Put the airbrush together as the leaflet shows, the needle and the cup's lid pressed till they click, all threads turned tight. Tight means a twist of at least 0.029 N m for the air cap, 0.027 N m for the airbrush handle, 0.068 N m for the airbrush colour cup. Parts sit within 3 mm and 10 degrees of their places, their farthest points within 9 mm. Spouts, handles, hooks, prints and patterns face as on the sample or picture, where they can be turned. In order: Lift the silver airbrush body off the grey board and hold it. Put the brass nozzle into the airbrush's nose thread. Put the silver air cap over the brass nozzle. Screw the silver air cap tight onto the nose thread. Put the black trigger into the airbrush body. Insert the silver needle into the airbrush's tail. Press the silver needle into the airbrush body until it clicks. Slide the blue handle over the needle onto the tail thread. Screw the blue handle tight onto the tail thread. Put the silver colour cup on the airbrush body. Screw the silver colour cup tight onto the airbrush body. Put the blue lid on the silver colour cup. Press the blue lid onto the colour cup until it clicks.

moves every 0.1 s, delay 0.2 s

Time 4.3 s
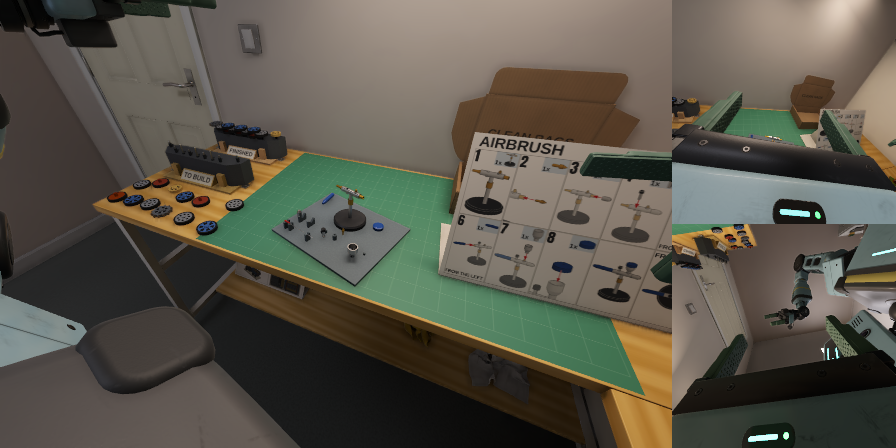C539 R556528291404507528473508404110e603583227 L460497350566507575575494434110e381557308 E536539

hold
R500497500 L500497500
R500490499e505487495 L499491499e501492501
R499482499e508476492 L499483498e502486501
R500476499501500499500e507470493 L499475498501500499500e501479500
R500472500e505469495 L499472499e498473499
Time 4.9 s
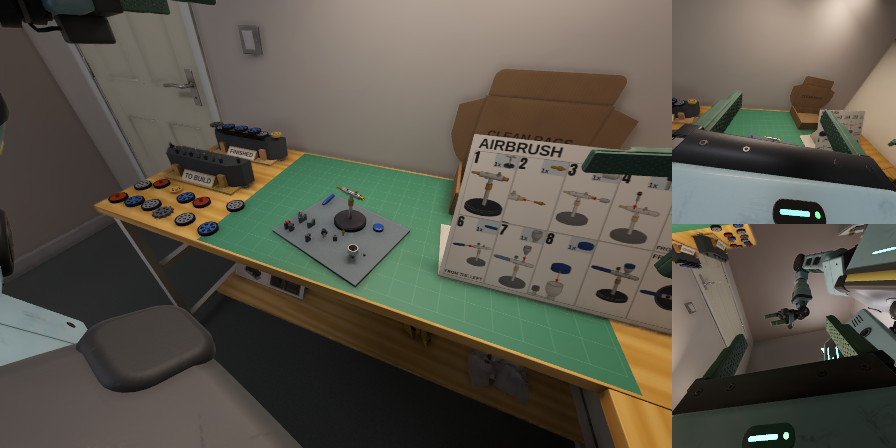C539 R556527291404507528473508404110e604584227 L460496350566507575575494434110e382558309 E536539

R500474500e503471495 L499475500e499474499
R500478499e501474494 L500478500e500478499
R500479500e501475494 L500479500e500478499
R500480500e500475494 L500480500e500480499
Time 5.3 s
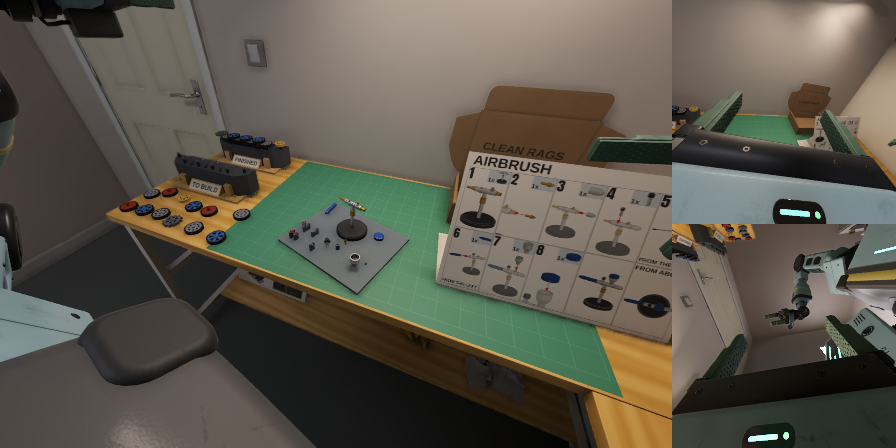C539 R558526294404507528473509404110e609579227 L462495352566506575575494434110e383556312 E536539

R500482500e499476493 L500481501e500481498
R501486501e498477492 L501485502e501484499
R501494502499500501500e499485492 L501494502499500501500e503492500
R501500502e500494495 L502501502
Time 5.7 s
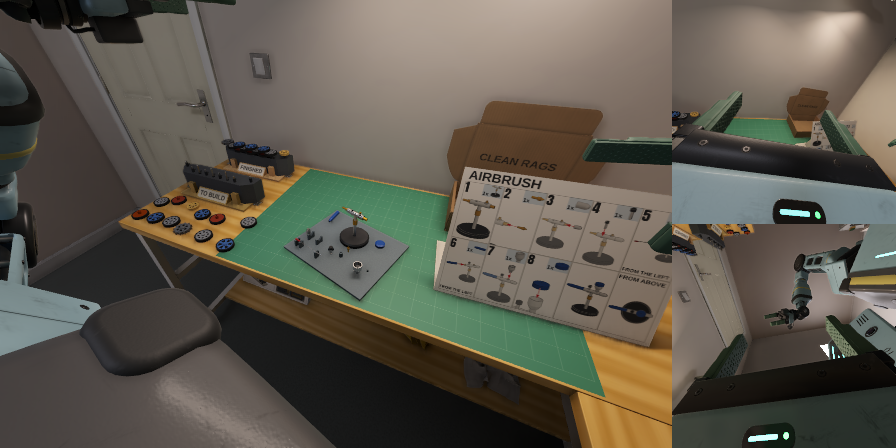C539 R561528298404507528473509404110e611578228 L465497356566506575575494434110e386558315 E536539

R501503501
hold
hold
hold
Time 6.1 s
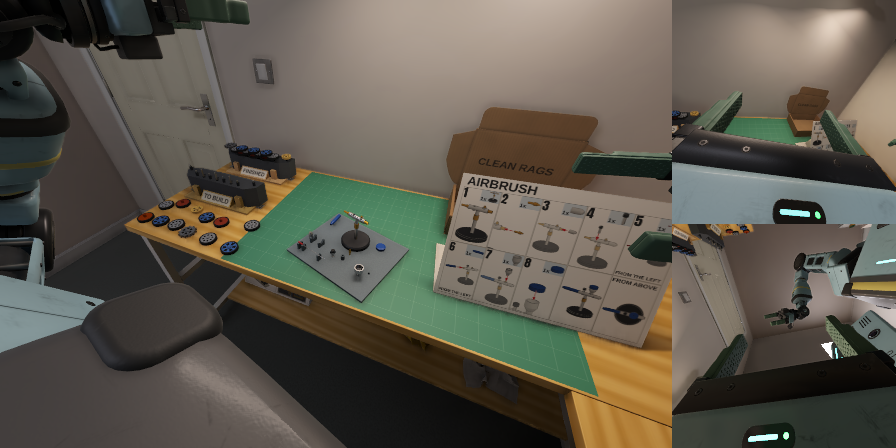C539 R562531299404506528473508404110e611579227 L466500358566507575575494434110e387561316 E536539

hold
B501502500
B501505500
L499500501 B502508500
B503511500
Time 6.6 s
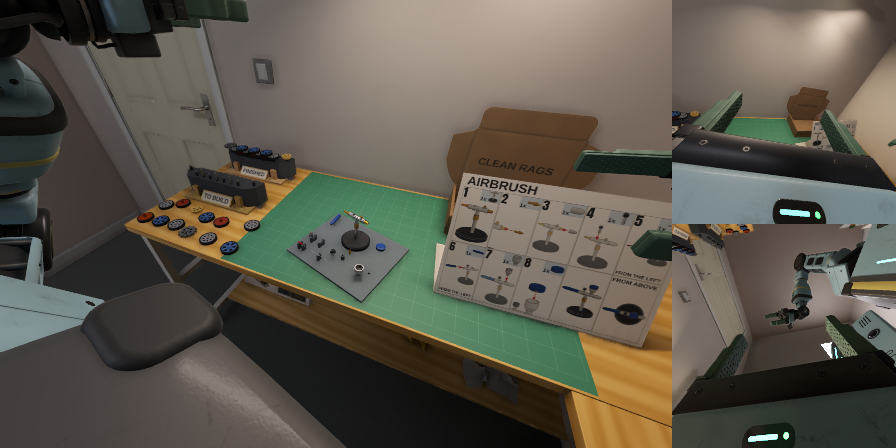C538 R562530299404506528473508404110e611579228 L466500357566507575575494434110e387560316 E536539

L499500501 B503513500
B503515500
B504518500
B505520500
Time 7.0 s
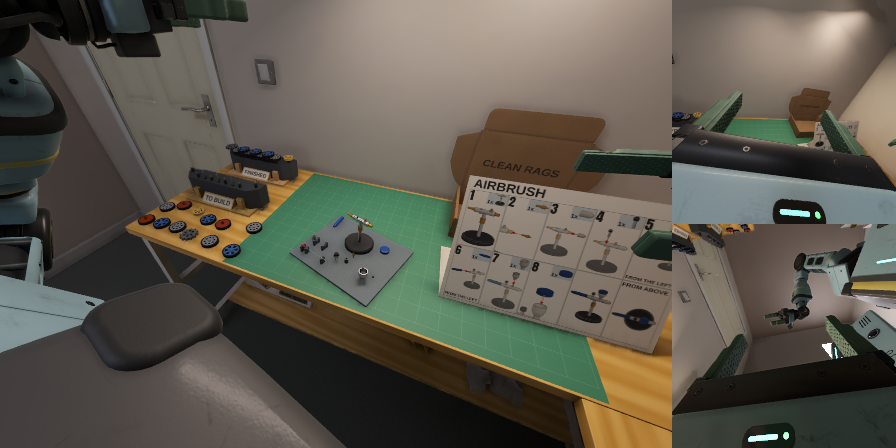C539 R562530299404507528473508404110e612579227 L466500358566507575575494434110e387560316 E536539

B506523500
B506525501
B507527501
B507529500
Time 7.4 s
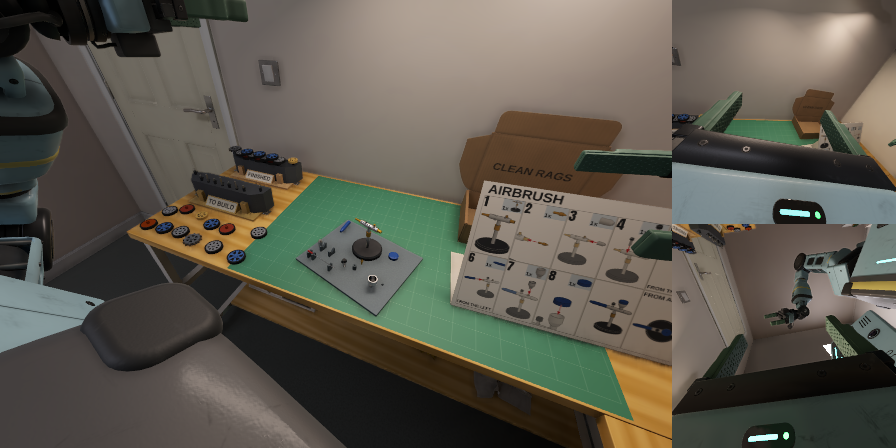C539 R562530299404506528473508404110e612579227 L466500358566507575575494434110e387560316 E536539

B507530500
B508532500
B509533500
B509535500
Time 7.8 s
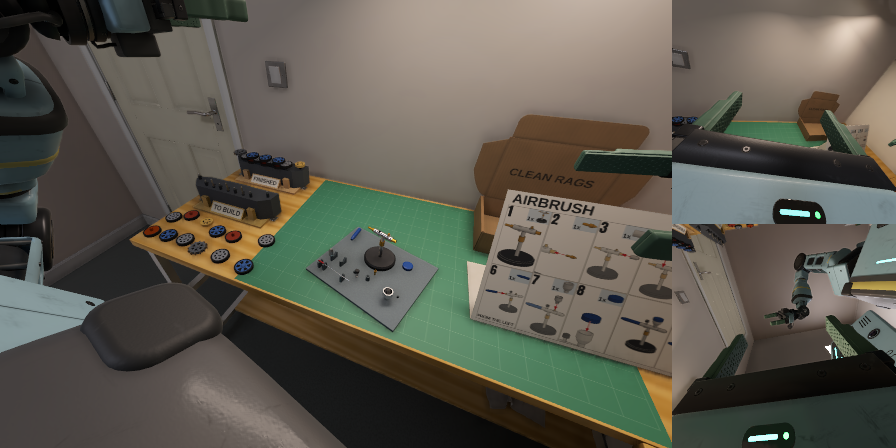C539 R562530299404507528473508404110e610579229 L466500358566507575575494434110e386560317 E536539

B509536501
B509538501
B509538500
B509539500
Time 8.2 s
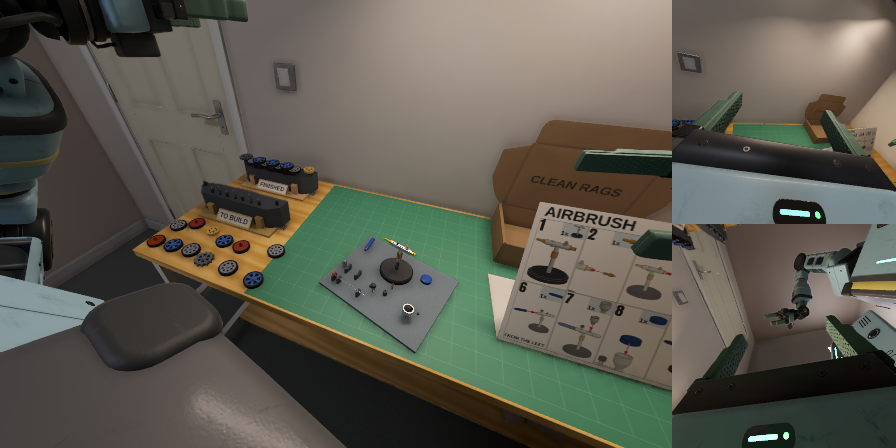C539 R562530299404507528473508404110e610579229 L466500358566507575575494434110e386560317 E536539

B509539500
B510539500
B510539500
B510539501
